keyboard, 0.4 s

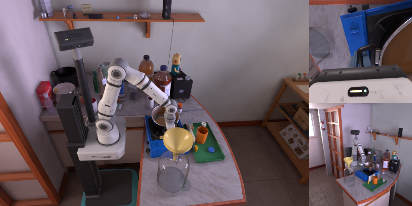R 128 976 863, 1 99 -10, -9 10 99, 14. Base. Camera 2037, 2 63 77, 100 -4 0

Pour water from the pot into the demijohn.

> r10 w1 k3 l1 x14
